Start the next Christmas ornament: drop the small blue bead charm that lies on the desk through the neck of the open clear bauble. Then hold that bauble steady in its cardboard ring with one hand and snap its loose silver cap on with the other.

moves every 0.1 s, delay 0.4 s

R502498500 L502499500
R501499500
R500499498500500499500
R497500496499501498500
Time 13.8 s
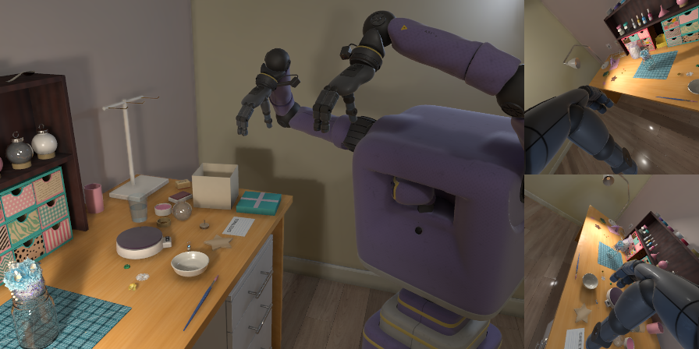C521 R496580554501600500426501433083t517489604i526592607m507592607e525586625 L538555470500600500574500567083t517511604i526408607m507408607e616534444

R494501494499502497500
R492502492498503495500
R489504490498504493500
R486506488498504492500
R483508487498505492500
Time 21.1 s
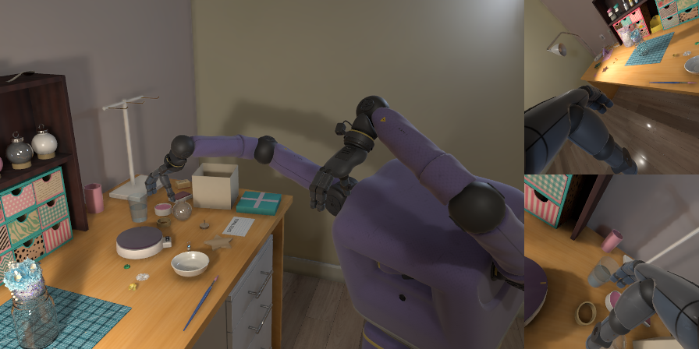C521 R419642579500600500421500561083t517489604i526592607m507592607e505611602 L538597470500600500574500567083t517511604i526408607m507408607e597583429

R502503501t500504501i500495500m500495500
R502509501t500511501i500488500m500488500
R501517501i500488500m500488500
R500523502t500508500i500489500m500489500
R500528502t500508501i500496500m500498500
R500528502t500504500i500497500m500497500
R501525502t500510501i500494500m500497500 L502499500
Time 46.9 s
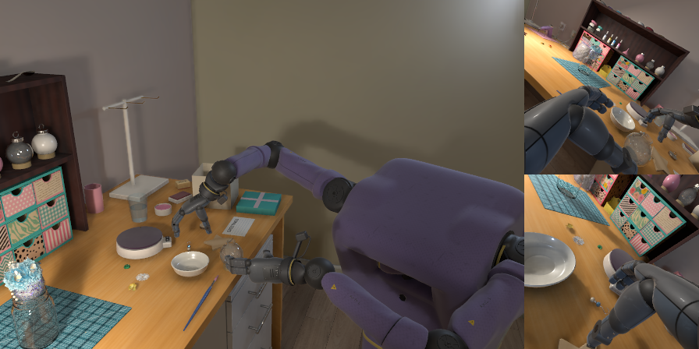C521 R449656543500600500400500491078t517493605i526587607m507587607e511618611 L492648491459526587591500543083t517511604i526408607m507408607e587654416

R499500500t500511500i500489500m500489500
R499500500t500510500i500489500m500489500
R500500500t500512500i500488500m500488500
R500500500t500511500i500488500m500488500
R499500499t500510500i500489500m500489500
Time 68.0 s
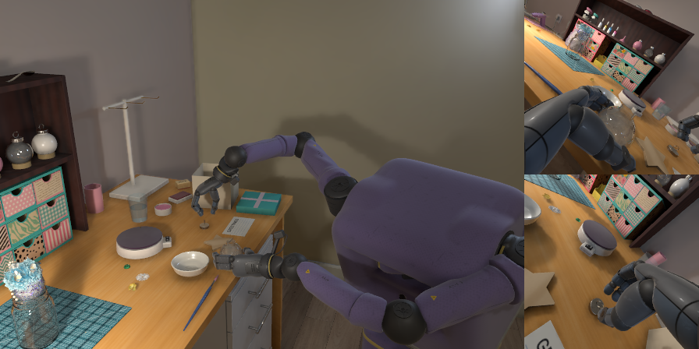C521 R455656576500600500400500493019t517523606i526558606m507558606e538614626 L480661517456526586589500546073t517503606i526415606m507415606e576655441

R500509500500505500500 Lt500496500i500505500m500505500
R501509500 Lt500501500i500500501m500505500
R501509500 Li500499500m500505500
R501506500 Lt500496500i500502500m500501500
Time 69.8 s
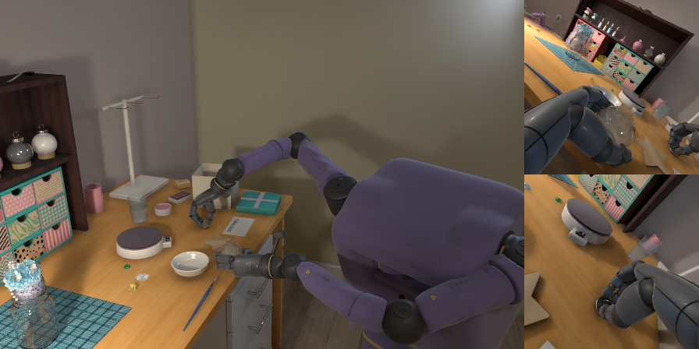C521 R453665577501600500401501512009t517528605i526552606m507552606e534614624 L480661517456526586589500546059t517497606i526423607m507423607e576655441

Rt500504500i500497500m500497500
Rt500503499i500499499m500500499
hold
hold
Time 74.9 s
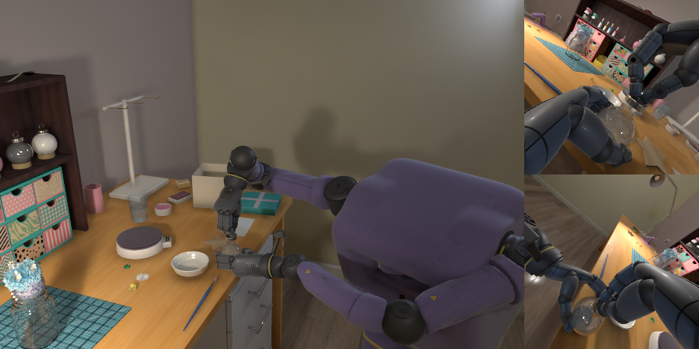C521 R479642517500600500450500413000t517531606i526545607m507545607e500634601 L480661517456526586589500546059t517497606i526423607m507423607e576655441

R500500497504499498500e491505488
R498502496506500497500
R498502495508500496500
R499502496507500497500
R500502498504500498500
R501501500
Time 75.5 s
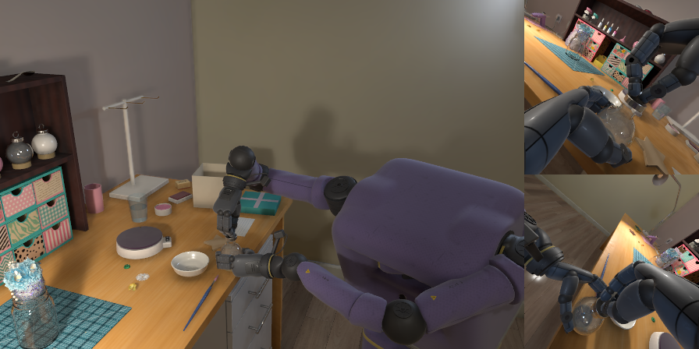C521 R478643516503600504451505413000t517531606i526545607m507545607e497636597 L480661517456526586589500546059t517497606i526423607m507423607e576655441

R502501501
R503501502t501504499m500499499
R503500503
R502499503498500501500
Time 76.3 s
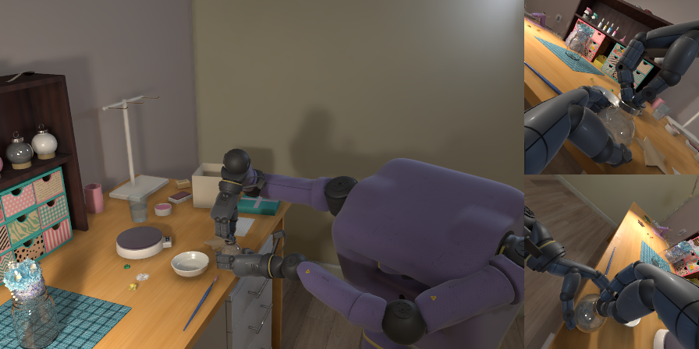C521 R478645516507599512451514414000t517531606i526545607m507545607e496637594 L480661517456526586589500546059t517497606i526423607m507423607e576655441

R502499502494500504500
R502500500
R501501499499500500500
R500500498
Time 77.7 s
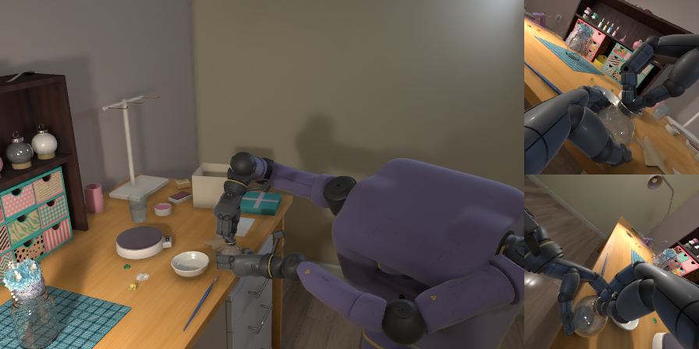C521 R478646517498600497450497413000t518532606i526545607m507545607e504631606 L480661517456526586589500546059t517497606i526422607m507422607e576655441

R501512500
R501513500
hold
hold
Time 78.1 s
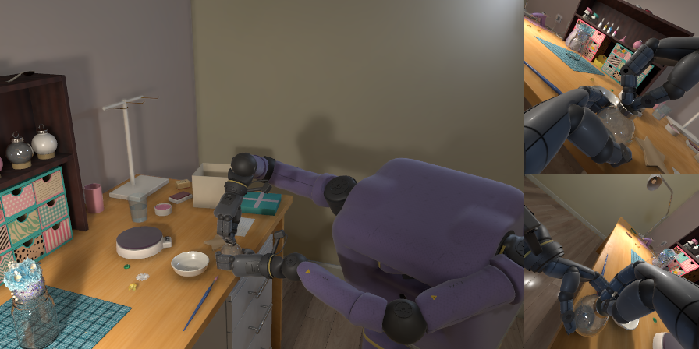C521 R478647517498600496450496414000t518534605i526545607m507545606e505630607 L480661517456526586589500546059t517497606i526422607m507422607e576655441

hold
hold
hold
hold
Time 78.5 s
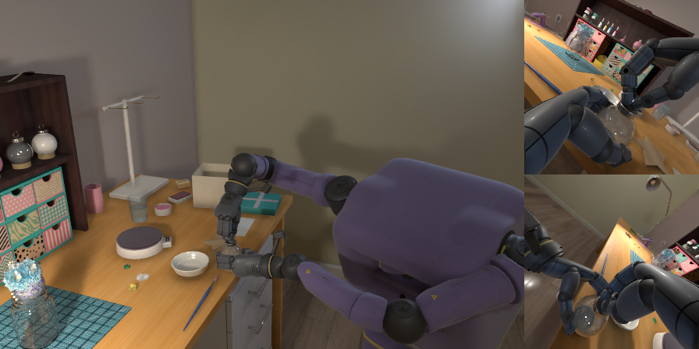C521 R478647517498600496450495414000t518534605i526545607m507545607e505630607 L480661517456526586589500546059t517496606i526422607m507422607e576655441

hold
hold
hold
hold
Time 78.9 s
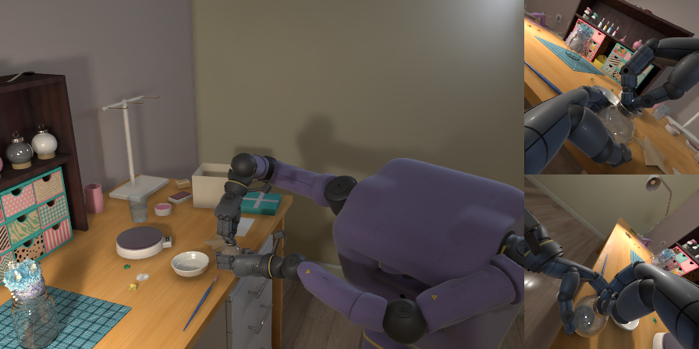C521 R478647517498600496450495414000t518534604i526545607m507545607e505630607 L480661517456526586589500546059t517496606i526422607m507422607e576655441

hold
hold
hold
hold
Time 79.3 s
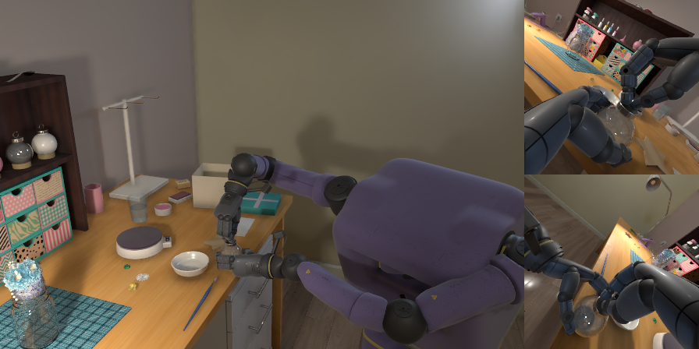C521 R478647517498600496450495414000t518534604i526545607m507545607e505630607 L480661517456526586589500546059t517496606i526422607m507422607e576655441

hold
hold
hold
hold
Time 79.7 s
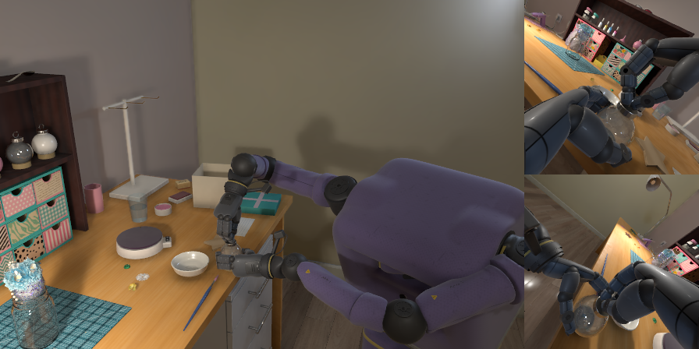C521 R478647517498600496450495414000t518534604i526545607m507545607e505630607 L480661517456526586589500546059t517496606i526422607m507422607e576655441

hold
R501511500
R501509500
R501508501
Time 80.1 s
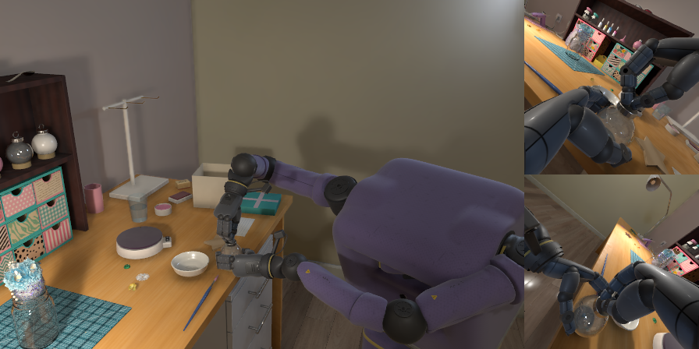C521 R478647517498600496450495414000t518534604i526545607m507545607e505630607 L480661517456526586589500546059t517496606i526422607m507422607e576655441

R502506501
R502503500t500510497i500492496m500496498
R501501500
R501498500
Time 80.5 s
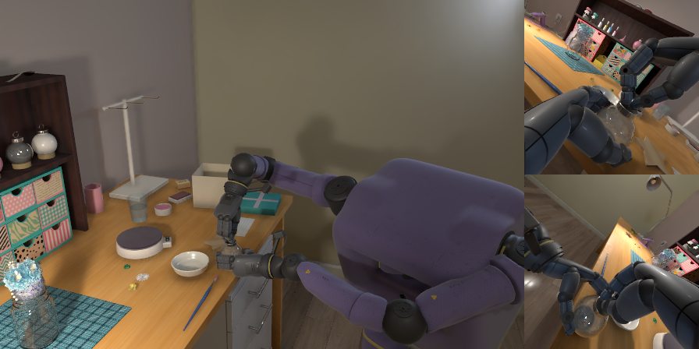C521 R478647517498600496450496413000t518534604i526545607m507545607e505631607 L480661517456526586589500546059t517496606i526422607m507422607e576655441

R502497500
R502496500
R502496500
R501496500
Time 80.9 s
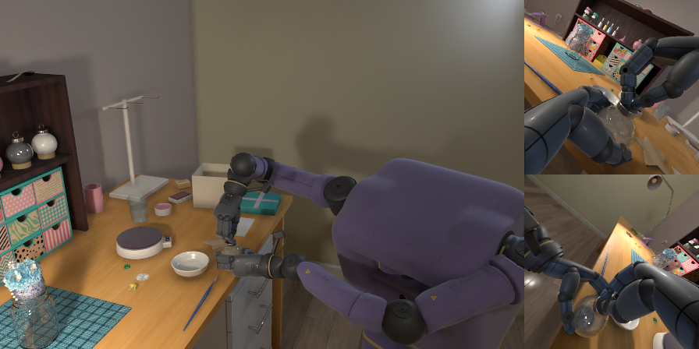C521 R478647517499600497450497413000t518534605i526545607m507545607e504631606 L480661517456526586589500546059t517497606i526422607m507422607e576655441

R501496500
R501496500 Lt498492500i500507499
hold
hold
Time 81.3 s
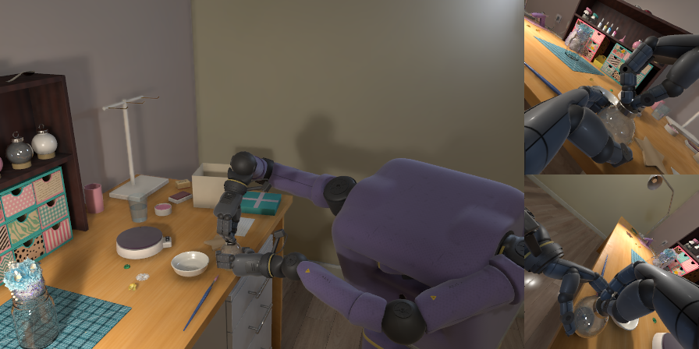C521 R478646516499600497450497413000t518533605i526545607m507545607e504631605 L480661517456526586589500546059t518497606i526422607m507422607e576655441

hold
hold
hold
R501496501 Lt496491500
hold
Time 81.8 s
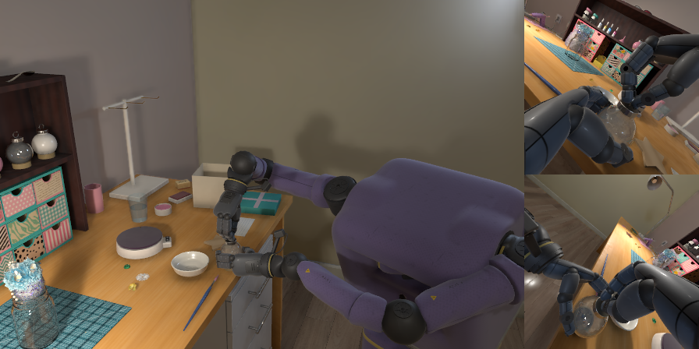C521 R478645516499600497450497413000t518533605i526545607m507545607e503632605 L480660517456526586589500546059t518497606i526423607m507423607e576655441

R501495500
R502496500
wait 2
Lt500491500m500503500
hold
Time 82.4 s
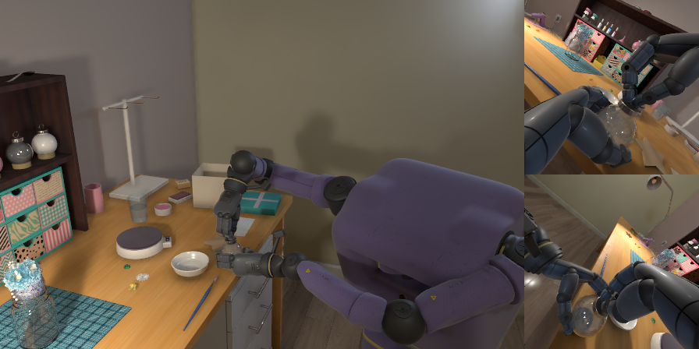C521 R478645517499600497450497413000t517533605i526545607m507545607e503632605 L480660517456526586589500546058t516497606i526423606m507423606e576655441

Rt502512496i500493497
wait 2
Rt501506498i500496498m500498499
Rt500499500i500499500m500499500
Rt500497500i500502500m500502500
Rt500496500i500504500m500504500
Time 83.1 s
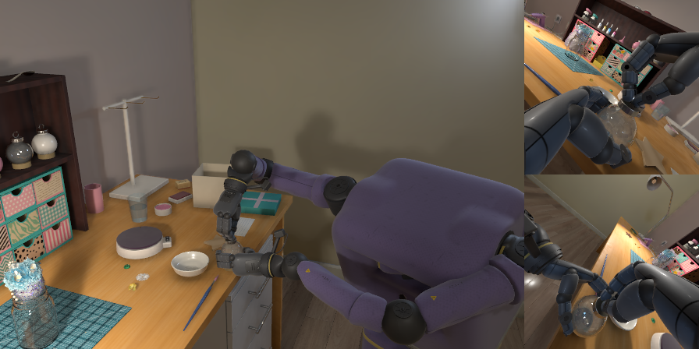C521 R478645517499600497450497413000t518533605i526545607m507545607e503632605 L480660517456526586589500546058t516497605i526424606m507424606e576655441

Rt500491499i500512499m500510499
Rt500477499i500519499m500518499
Rt500473500i500523500m500528499 Lt502491501
Rt500480500i500521500m500521500
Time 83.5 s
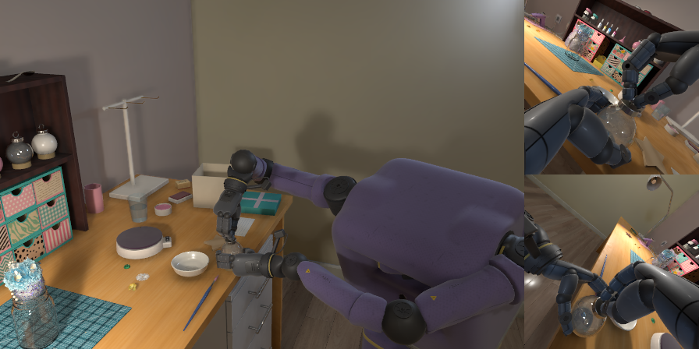C521 R478644517498600497450497413003t517530606i526548607m507548607e503632605 L480661517456526586589500546058t515497605i526424606m507424606e576655441

hold
hold
hold
hold
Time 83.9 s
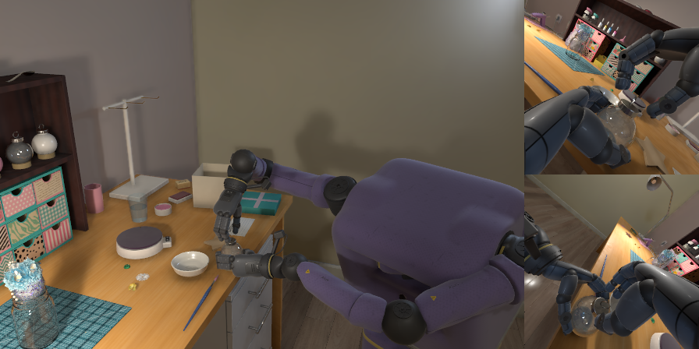C521 R478644517499600497450497413052t517505606i526573607m507573607e503632605 L480661517456526586589500546058t515497606i526424606m507424606e576655441

R501499500
Lt503491500
R501499500
R502500500
hold
R501500500
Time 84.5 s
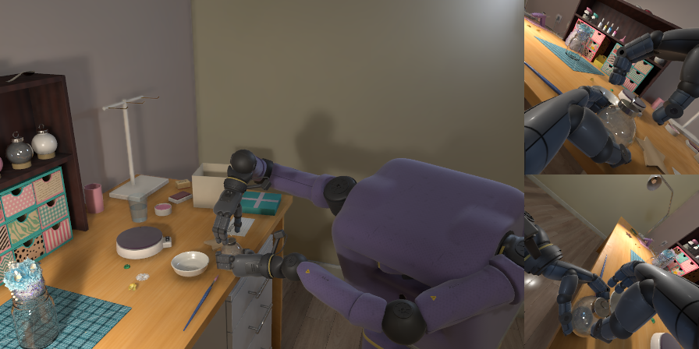C521 R478644517499600497450497413060t517502605i526578607m507578607e503632605 L480661517456526586589500546058t516497606i526423606m507424606e576655441

R501498500
R501494501
R501488500 L501496500
R502482500 L501493500
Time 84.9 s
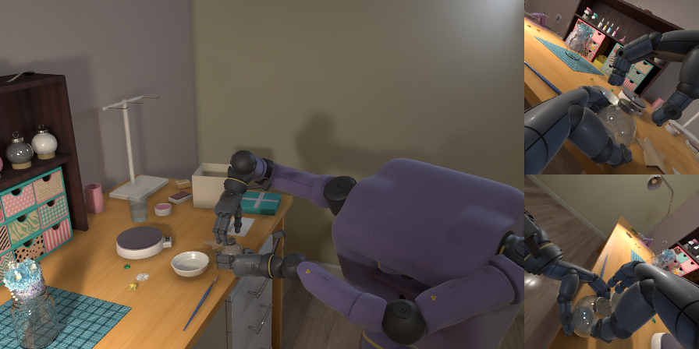C521 R478645516499600497450497413060t517502605i526578607m507578607e503632605 L480661517456526586589500546058t517497606i526423606m507423606e576655441

R502482500500502500500 L503490497
R502488500500505500500 L506489493
R501493500501507500500 L510492485
R501496500501508500500 L514494475e509497472
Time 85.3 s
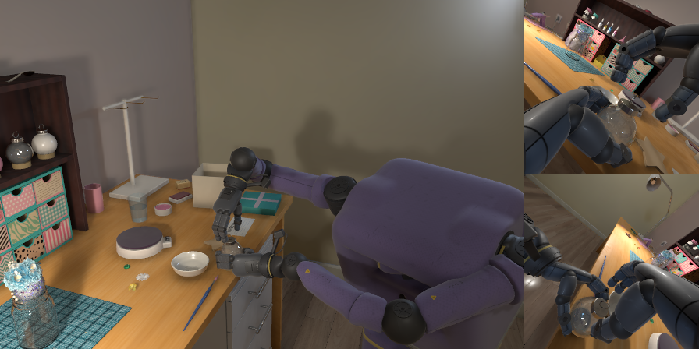C521 R478641517499600497450497413060t517502605i526578607m507578607e501633603 L479660517456526586589500546058t517497606i526423606m507423606e576654441

R502497499501509499500 L517495467e513497465
R502496499501510499500 L519495465e516498464
R501497500501509500500 L520496465e518498465
R501497500501509500500 L520496465e519496466
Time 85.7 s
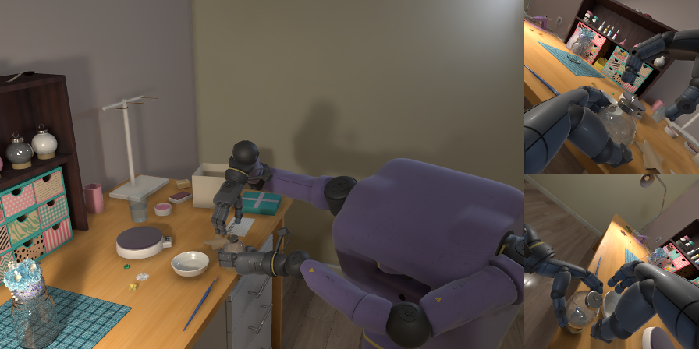C521 R478638517499600498442498419060t517502605i526578607m507578607e499634599 L483657510456526586589500546058t517497606i526423606m507423606e578653433

R502503501501511499500 L520495465e521495468
R503515502501512499500 L519495464e523494469
R503523503500513500500 L519495466e522494472
R503525503500514500500 L517497469e521494475
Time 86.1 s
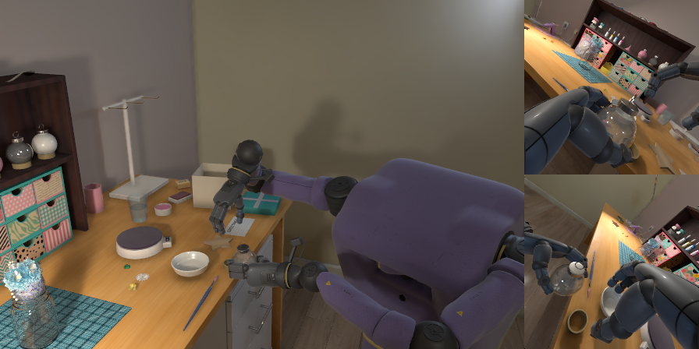C521 R478637517499600499431499428060t517502605i526578607m507578607e496635596 L491656494456526586589500546058t517497606i526423606m507423606e586652417

R503520502500511500500 L513497476e517493482
R502513502500507500500 L510497484
R502506501500504500500 L506497492
hold
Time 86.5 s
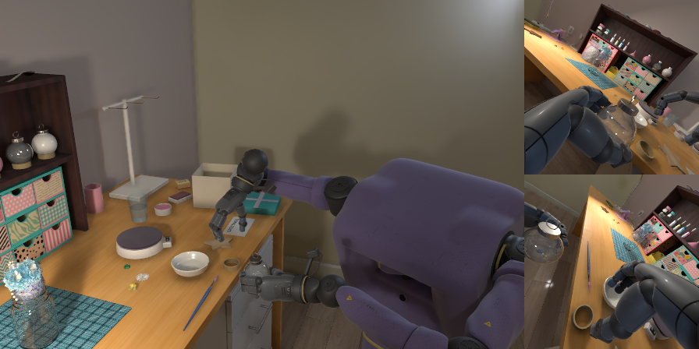C521 R479646517500600500418500443060t517502605i526578607m507578607e499635599 L499654479456526586589500546058t517497606i526423606m507423606e596650404

R501499500
hold
hold
hold
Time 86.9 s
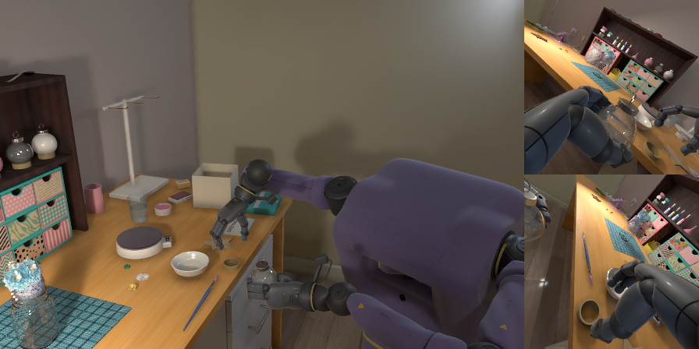C521 R479650518500600500414500449060t517502605i526578607m507578607e499635600 L501654474456526586589500546058t517497606i526423606m507423606e599648401

R501503500t500504501i500498500m500499500
R501509500t500509501i500495500m500498500
R501517500t500504500i500499500m500499500
R501522499t500506500i500496500m500499500
R501522499t499497500i500501500
R501520500t499496500
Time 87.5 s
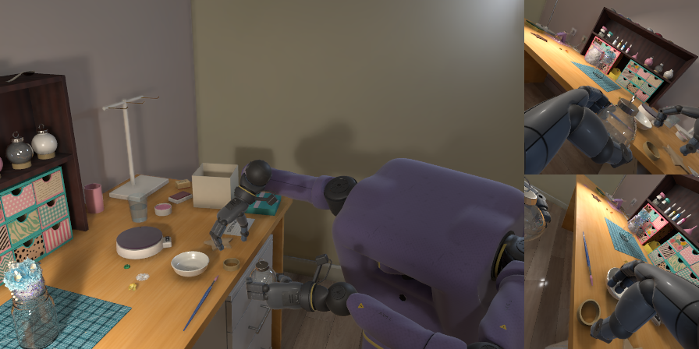C521 R479652518500600500414500449058t517504606i526577607m507577607e500635601 L501654475456526586589500546058t517497606i526423606m507423606e599648401

R501515500i500501500m500501500
R501510500
R502506500500501500500
R502504500
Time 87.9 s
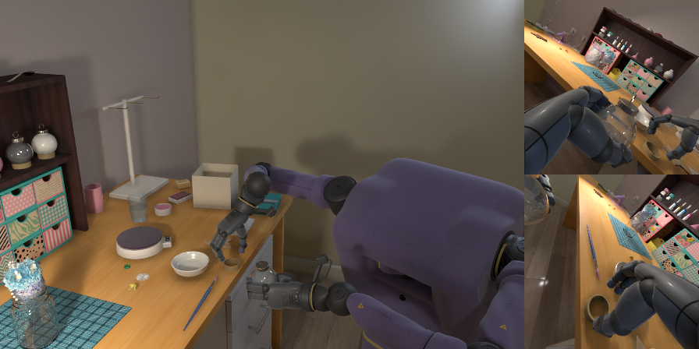C521 R479662517500600500414500449052t517507606i526575607m507575607e503634604 L501654475456526586589500546058t517497606i526423606m507423606e599648401

R501501500
hold
hold
hold
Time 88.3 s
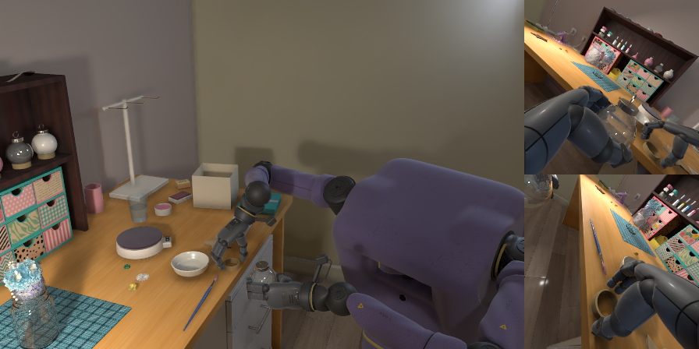C521 R479666518500600500413500450056t517504606i526576607m507576607e503634605 L501654475456526586589500546058t517497606i526423606m507423606e599648401

hold
Rt500503500i500495500m500495500
hold
Ri500495500m500495500
Rt500503500i500495500m500495500
Rt500503500i500495500m500495500
Ri500495500m500495500
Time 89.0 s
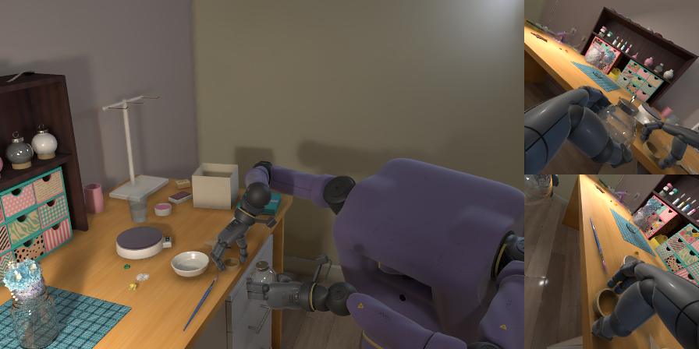C521 R479667517500600500413500450053t517505606i526574607m507574607e503634605 L501654475456526586589500546058t517497606i526423606m507423606e599648401

Rt500503500i500494500m500494500 Lt500491500
Rt500499500i500494500m500500499
Ri500494500
Rt500503499i500498499m500499499
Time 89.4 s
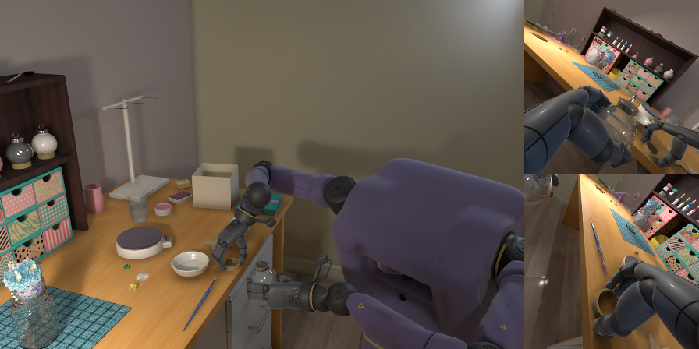C521 R479667517500600500413500450044t517509606i526568607m507568607e503634605 L501654475456526586589500546058t517497606i526423606m507423606e599648401

hold
Rt500504500
Rt500503500
hold
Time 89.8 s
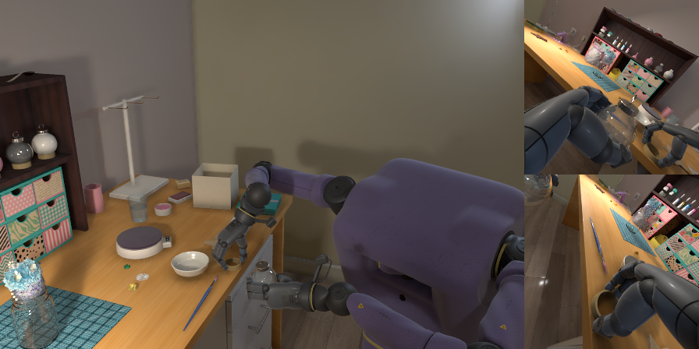C521 R479667517500600500413500450043t517507606i526565607m507565607e503634605 L501654475456526586589500546058t516497606i526423606m507423606e599648401

hold
hold
R501493500
R501485501 Lt502491501
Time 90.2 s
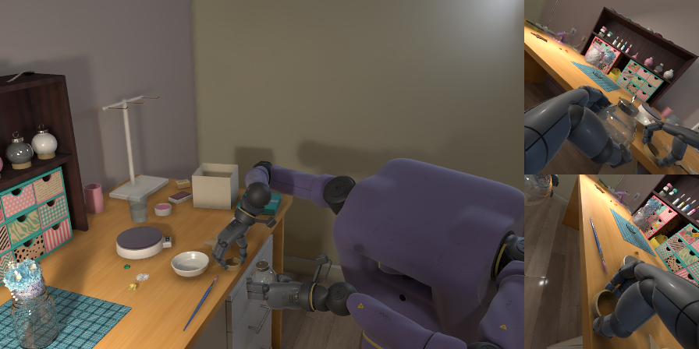C521 R479667517500600500413500450042t517508606i526565606m507565606e503634605 L501654475456526586589500546058t516497605i526423606m507423606e599648401

R499473503
R495466508500502500500
R485472521500506500500
R474482533500509500500
R468491541500510500500 L502498500
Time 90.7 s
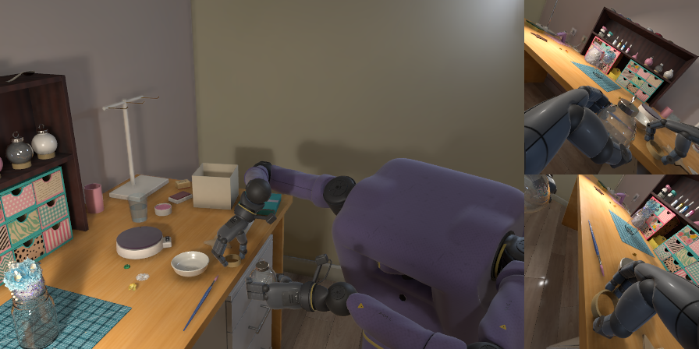C521 R479661518500600500413500450042t517508606i526565606m507565606e502634604 L501654475456526586589500546058t516497606i526423606m507423606e599648401

R467498542500511501500e525479521
R467500542500512501500
R467500542500511500500
R467501542500511500500
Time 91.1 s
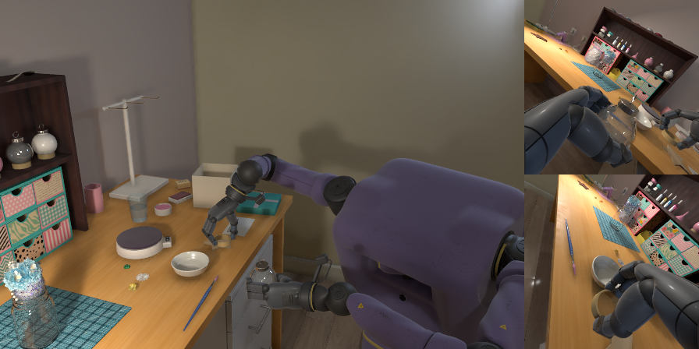C521 R468652531501600500408501460042t517508606i526565606m507565606e510625612 L501654475456526586589500546058t517497606i526423606m507423606e599648401

R468501542500512500500
R468501541501512500500
R467500541501511501500
R467500542500511501500
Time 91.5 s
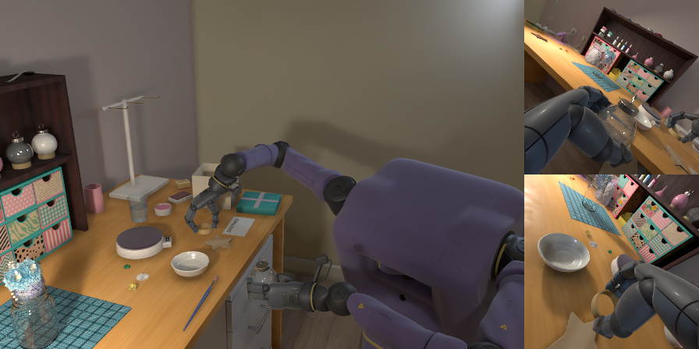C521 R453653549500600500403500477042t517508606i526565606m507565606e519619617 L501654474456526586589500546058t517497606i526423606m507423606e599648401

R468501542500511500500
R468502540500511500500e488512494
R470504537501511501500
R481515525501507501500
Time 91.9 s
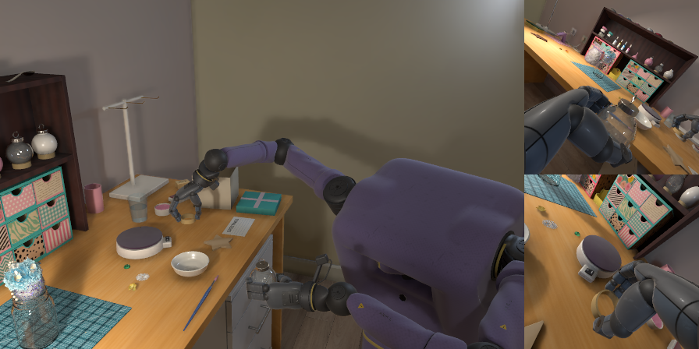C521 R438654568500600500400500495042t517508606i526565606m507565606e520618618 L501654474456526586589500546058t517497606i526423606m507423606e599648401

R492525512500503500500
R499522504
R501514501
R502507499501500501500
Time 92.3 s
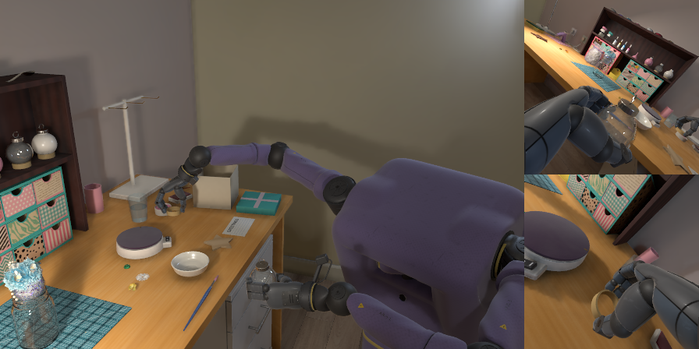C521 R425658583500600500400500509042t517508606i526565606m507565606e516621616 L501654474456526586589500546058t517497606i526423606m507423606e599648401

R501504499
R501502500
hold
hold
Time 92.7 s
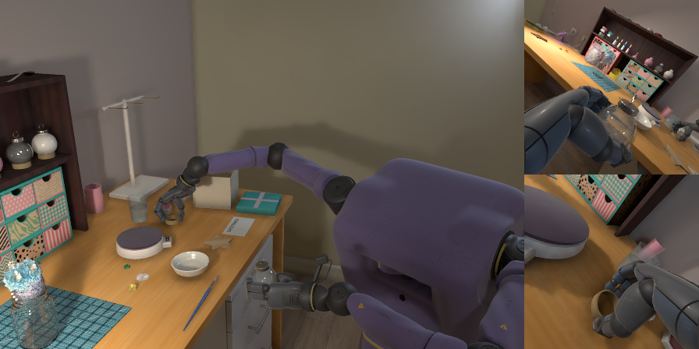C521 R424666584500600500400500510042t517508606i526565606m507565606e516621616 L501654474456526586589500546058t517497606i526423606m507423606e599648401

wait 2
Rt500501500i500499500
Rt500501500i500501500m500501500
Rt500498500i500502500m500502500
Rt500496500i500504500m500504500
Rt500495500i500505500m500505500
Rt500498500i500507500m500507500
Rt500501500m500505500
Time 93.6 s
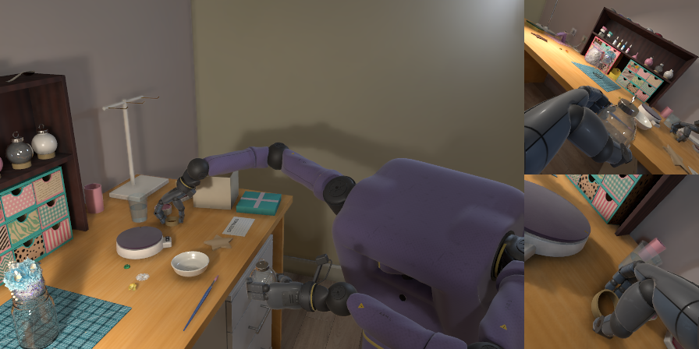C521 R424666584500600500400500510043t517507605i526566606m507566606e516621616 L501654474456526586589500546058t517497606i526423606m507423606e599648401

hold
Rt500502500
hold
R501496500
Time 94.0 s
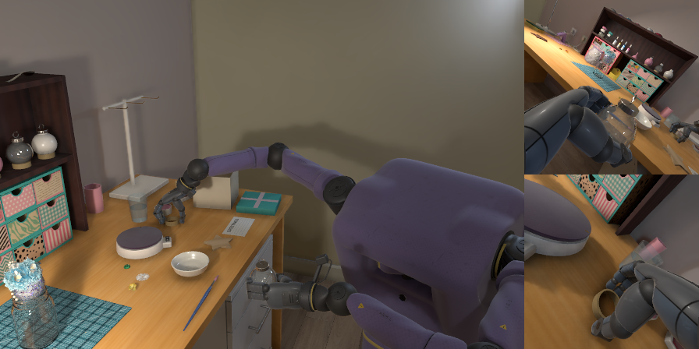C521 R424667584500600500400500510053t517504605i526572606m507572606e516621616 L501654475456526586589500546058t517497606i526423606m507423606e599648401

R501492500t500501500
R502482500 L500499502
R502471500 L498499507
R502460500 L494499514
R502452499 L490500522
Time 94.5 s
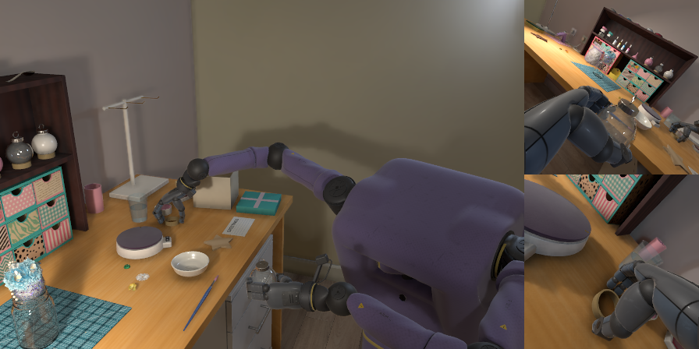C521 R424666584500600500400500510053t517506605i526574606m507574606e516621616 L501654474456526586589500546058t517497606i526423606m507423606e599648401

R506450494500498500500 L488500527
R512453486500495500500 L487500528e480504523
R521462476500491500500 L487500528e481502524
R528476468500488500500 L487501528e482503525
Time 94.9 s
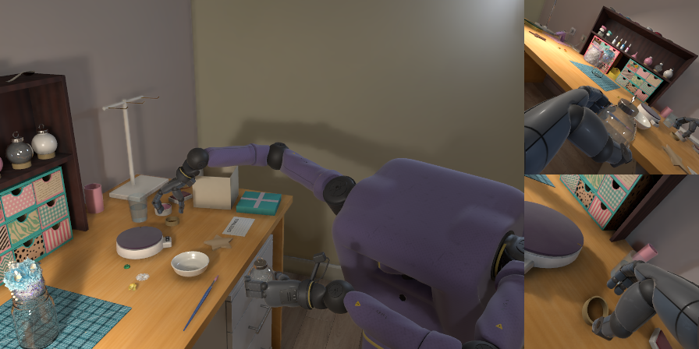C521 R425652584500600500400500510052t517506605i526574606m507574606e514622615 L499654479456526586589500546058t517497606i526423606m507423606e595650405

R532487462500486500500 L487500528e482503526
R534495460500486500500 L487500528e483503527
R534498460499486500500 L487500528e485502528
R535498460499485500500 L487500529e486501529
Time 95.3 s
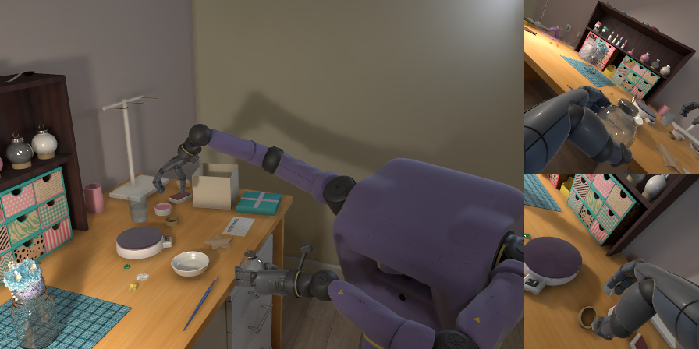C521 R431635576500600500400500500052t517506605i526574606m507574606e512623613 L493655491456526586589500546058t517497606i526423606m507423606e586651416

R534499459499485500500 L488500528t503491500e487500529
R533500459500485500500 L488501527e488500529
R534499459500485500500 L489500523e490499526
R534499459500486500500 L493499516e494499520
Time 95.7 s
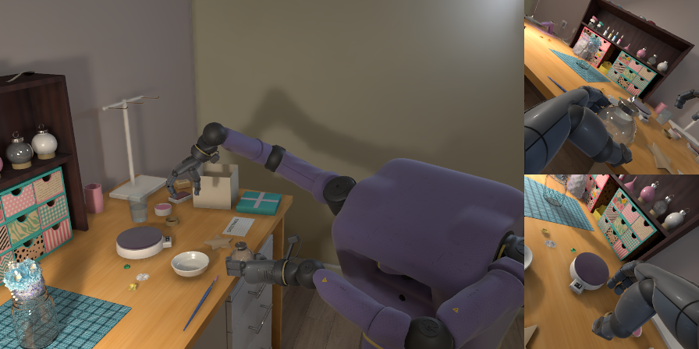C521 R445633559500600500402500478052t517506605i526574606m507574606e513622614 L486656504456526586589500546058t517497606i526423606m507423606e579652428

R534498459500486500500 L497498509e497499512
R534498460499485500500
R532499463500486500500 Lt500491500
R528498467500488500500
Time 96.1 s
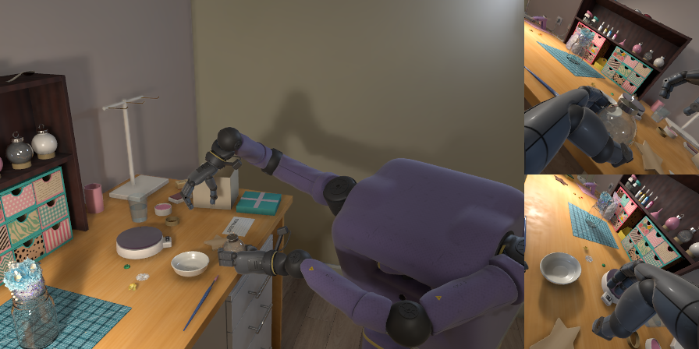C521 R459634540500600501410500457052t517506605i526574606m507574606e507628609 L480657515456526586589500546058t518497606i526423606m507423606e575652439

R522498474500491500500
R515499484500494500500
R509499491
R504498497500499499500
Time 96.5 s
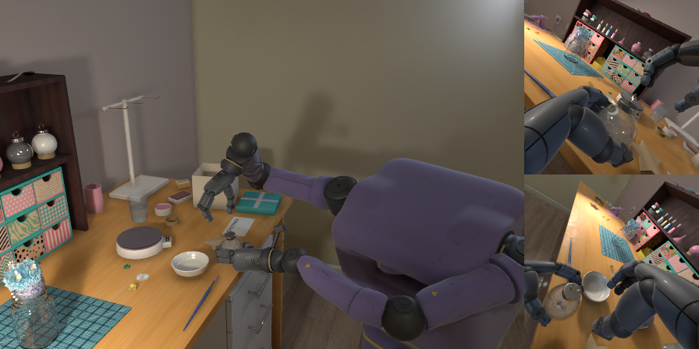C521 R473634523499600500421500439052t517506605i526574606m507574606e496636595 L480657516456526586589500546058t518497606i526423606m507423606e575652440

hold
hold
R501499500
hold
